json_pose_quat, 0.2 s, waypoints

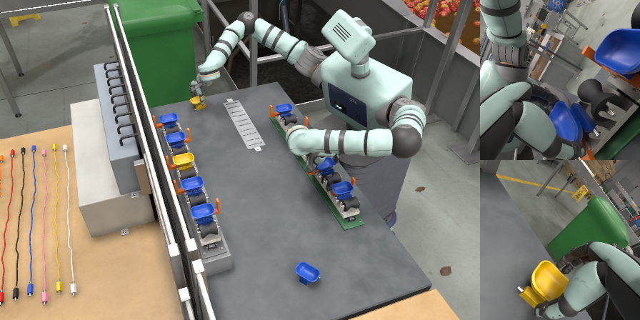R 503 -498 886, 0 0 -100, -7 -100 0, 57, tips 13 5 105, 18 74 105, 4 74 105. L 418 154 935, -17 -16 -97, 95 -30 -12, 56, tips 13 -5 104, 17 -72 105, 4 -73 105. Base. Camera 1245 803 1904, -43 -59 -68, -79 61 -2
{"right": {"position": [0.503, -0.498, 0.886], "rotation": [0.001, 0.999, -0.034, -0.001], "gripper": 0.057, "thumb": [0.013, 0.005, 0.105], "index": [0.018, 0.074, 0.105], "middle": [0.004, 0.074, 0.105]}, "left": {"position": [0.418, 0.154, 0.935], "rotation": [0.014, 0.797, 0.592, -0.120], "gripper": 0.056, "thumb": [0.013, -0.005, 0.104], "index": [0.017, -0.072, 0.105], "middle": [0.004, -0.073, 0.105]}, "base": [0.000, 0.000, 0.000]}

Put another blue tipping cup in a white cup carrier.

{"right": {"rotation": [0.001, 0.999, -0.034, -0.002], "gripper": 0.058, "thumb": [0.013, 0.004, 0.105], "middle": [0.004, 0.075, 0.106]}, "left": {"position": [0.416, 0.155, 0.931], "rotation": [0.044, 0.800, 0.590, -0.097], "gripper": 0.041, "thumb": [0.014, -0.022, 0.104], "index": [0.017, -0.060, 0.104], "middle": [0.004, -0.066, 0.104]}}
